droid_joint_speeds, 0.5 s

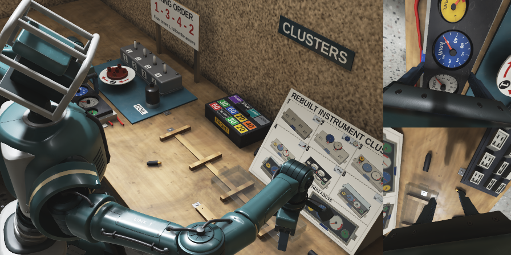R joints 102 51 -104 81 -81 87 -111, 531 -325 117, 1 1 -100, -64 -77 -1, 55. L joints 85 126 -95 111 -90 79 90, 168 586 47, 2 0 -100, 96 26 2, 101. Torso joints 369. Base. Camera 53 -972 1049, 27 75 -61, 94 -33 0

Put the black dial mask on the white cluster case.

[0.00, 0.00, 0.00, 0.00, 0.00, 0.00, 0.00, 0.50, -0.01, -0.01, -0.02, 0.00, -0.01, -0.02, 0.01, 0.00, 0.000, 0.000, 0.000, 0.000]
